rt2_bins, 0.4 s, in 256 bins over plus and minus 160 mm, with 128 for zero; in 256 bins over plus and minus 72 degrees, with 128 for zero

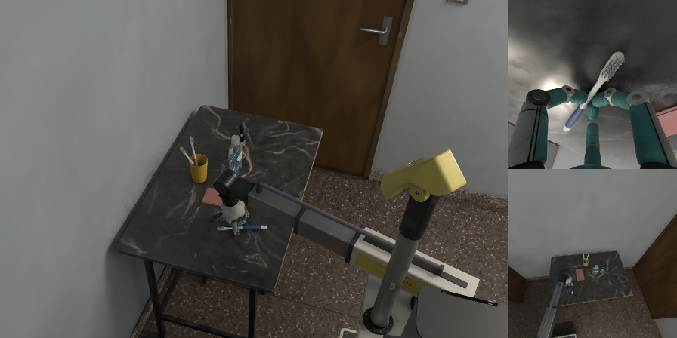R 275 709 4, 5 -14 -99, 94 33 0, 5, tips 0 -17 133, 7 4 132, -5 4 133. Camera -920 336 1533, 69 18 -70, 28 -96 3

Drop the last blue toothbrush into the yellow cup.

0 128 128 149 128 128 128 255 128 130 127 126 127 127 130 127 127
